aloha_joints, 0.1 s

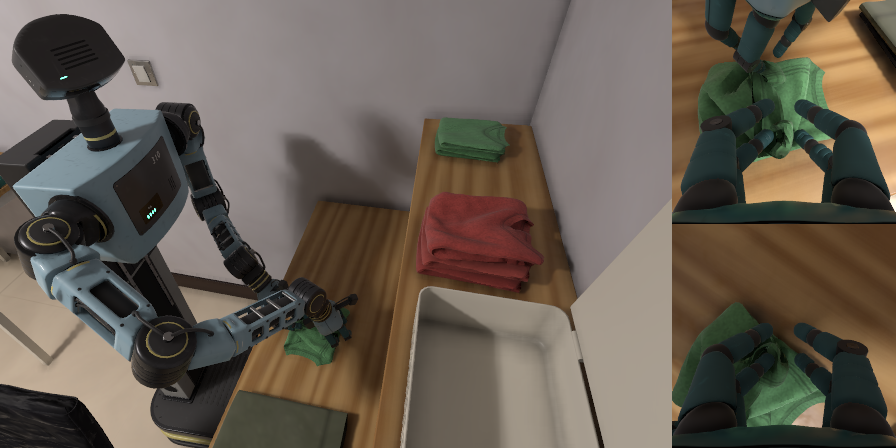R joints 65 29 -94 80 -115 51 -60, 541 -73 42, 26 24 -93, 48 -87 -9, 19, tips 19 -18 131, 19 17 131, -19 19 131, -19 -19 131. L joints -1 3 -50 101 -24 -58 125, 427 -64 48, 67 -26 -70, -36 -93 0, 19, tips 18 18 131, 19 -17 131, -19 -19 131, -19 19 131. Torso joints 757. Base. Camera 661 -608 921, -15 72 -67, 99 16 -5
[-0.020, 0.049, -0.878, 1.754, -0.418, -1.013, 2.184, 0.17, 0.018, 0.018, 0.131, 0.019, -0.017, 0.131, -0.019, -0.019, 0.131, -0.019, 0.019, 0.131, 1.142, 0.506, -1.648, 1.402, -2.010, 0.883, -1.040, 0.17, 0.019, -0.018, 0.131, 0.019, 0.017, 0.131, -0.019, 0.019, 0.131, -0.019, -0.019, 0.131, 0.757, 0.000, 0.000, 0.000]

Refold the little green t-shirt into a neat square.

[-0.013, 0.049, -0.887, 1.750, -0.401, -1.008, 2.165, 0.19, 0.018, 0.018, 0.131, 0.019, -0.019, 0.131, -0.019, -0.023, 0.131, -0.019, 0.020, 0.131, 1.167, 0.468, -1.670, 1.393, -2.063, 0.978, -0.909, 0.20, 0.019, -0.018, 0.131, 0.019, 0.019, 0.131, -0.019, 0.020, 0.131, -0.019, -0.022, 0.131, 0.757, 0.000, 0.000, 0.001]
